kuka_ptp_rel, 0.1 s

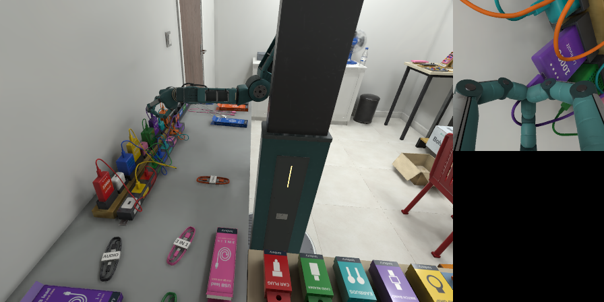R joints -103 19 74 -72 -48 -58, 50 605 165, -1 81 -59, -87 -30 -40, 0, tips 0 -9 137, 5 3 135, -9 5 137. Torso joints 822. Base. Camera -902 167 580, 85 8 -53, 11 -99 1

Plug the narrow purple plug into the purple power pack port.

GRIP(0.0)
